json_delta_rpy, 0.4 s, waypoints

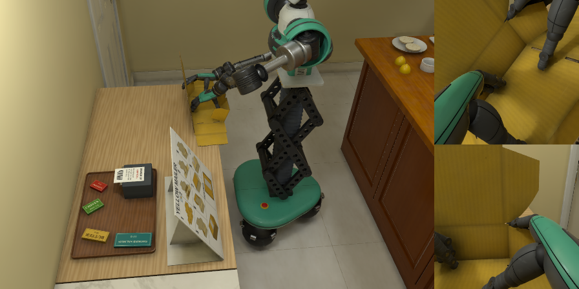R 454 -89 917, 51 58 -63, 86 -29 43, 96, tips 21 -12 123, 25 110 123, 4 106 126, -13 107 122, -28 105 102. L 401 32 894, 2 1 -100, -94 33 -2, 96, tips 16 11 122, 21 -106 124, 4 -111 124, -13 -107 121, -28 -104 102. Base. Camera 501 1681 2126, -7 -75 -66, -100 9 0

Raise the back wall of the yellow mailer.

{"right": {"position": {"x": -0.7, "y": 5.0, "z": -15.7}, "rotation": {"roll": -0.8, "pitch": 0.4, "yaw": -0.1}, "grip": 0.93, "thumb": {"thumb_x": -13.6, "thumb_y": 0.0, "thumb_z": -1.2}, "index": {"index_x": -4.2, "index_y": -18.0, "index_z": 5.4}, "middle": {"middle_x": 0.0, "middle_y": -0.6, "middle_z": -0.1}, "ring": {"ring_x": 0.0, "ring_y": -0.3, "ring_z": 0.1}, "little": {"little_x": 0.0, "little_y": -0.2, "little_z": 0.1}}, "left": {"position": {"x": -2.8, "y": 0.6, "z": -10.9}, "rotation": {"roll": 0.0, "pitch": 1.2, "yaw": -0.3}, "grip": 0.93, "thumb": {"thumb_x": 2.3, "thumb_y": -2.8, "thumb_z": 0.9}, "index": {"index_x": 0.0, "index_y": -0.1, "index_z": -0.4}, "middle": {"middle_x": 2.0, "middle_y": 15.1, "middle_z": 3.0}, "ring": {"ring_x": 0.1, "ring_y": 0.8, "ring_z": -0.3}, "little": {"little_x": -0.8, "little_y": -0.4, "little_z": -0.3}}, "base": {"forward": 0.0, "left": -0.1, "turn_left": 0.0}}
